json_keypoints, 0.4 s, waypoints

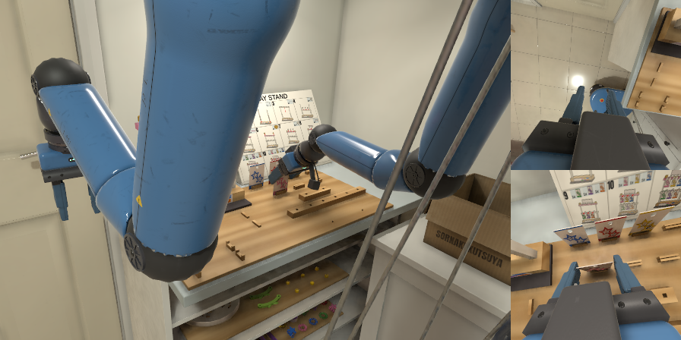R 629 -280 70, 70 0 -71, 0 -100 0, 64. L 507 289 179, 12 2 -99, 0 -100 -2, 42. Base. Camera -127 353 483, 76 -53 -37, -57 -82 2
{"right": {"points": [545.0, -280.0, 155.6, 629.2, -238.3, 70.0, 628.8, -322.3, 69.8]}, "left": {"points": [493.4, 286.9, 298.1, 507.2, 258.2, 178.4, 507.4, 320.1, 179.6]}, "base": [0.0, 0.0, 0.000]}

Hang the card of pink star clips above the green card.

{"right": {"points": [545.8, -279.9, 152.3, 630.4, -247.7, 67.0, 630.1, -313.1, 67.1]}, "left": {"points": [493.0, 286.8, 298.3, 506.8, 258.2, 178.5, 507.1, 320.1, 179.7]}, "base": [0.0, -0.1, 0.000]}
